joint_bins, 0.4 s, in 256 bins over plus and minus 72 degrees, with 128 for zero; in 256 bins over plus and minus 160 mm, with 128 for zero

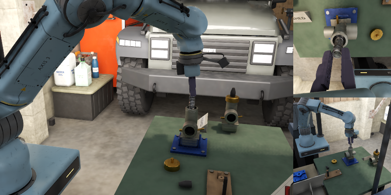R joints 7 39 59 89 -62 79 -153, 540 264 1040, 11 3 -99, 18 -98 -1, 17. Torso joints 487. Camera 583 -531 1300, -21 92 -34, 97 23 0

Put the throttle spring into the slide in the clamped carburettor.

128 129 127 130 128 125 130 32 128
